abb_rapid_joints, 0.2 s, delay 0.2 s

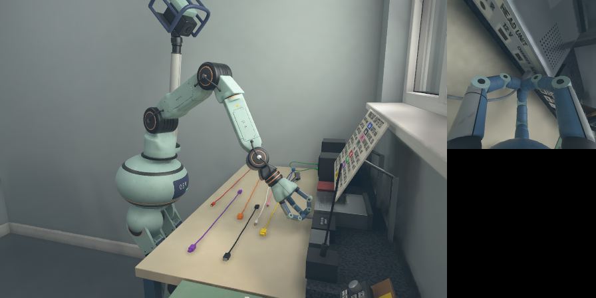R joints 22 49 95 -47 -19 94, 635 -220 44, 68 -6 -73, 29 -89 34, 1, tips 0 -9 133, 6 3 130, -8 6 133. Torso joints 286. Base. Camera 693 -1205 487, -32 92 -21, 95 33 -3
MoveAbsJ [22.3,49.1,95.4,-46.6,-18.8,94.0], vmax, fine, tool0;
g_MoveTo 0.7;
Set_thumb [0.0,-9.1,132.8];
Set_index [5.6,3.0,129.5];
Set_middle [-7.7,5.7,133.1];
Set_torso [285.5];
Set_base [0.0,0.0,0.0];

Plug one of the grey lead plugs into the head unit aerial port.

MoveAbsJ [22.3,48.9,96.2,-44.0,-19.8,91.3], vmax, fine, tool0;
g_MoveTo 15.3;
Set_thumb [0.0,-15.2,132.8];
Set_index [14.2,8.3,133.2];
Set_middle [-14.1,7.8,132.6];
Set_base [0.4,0.0,0.0];
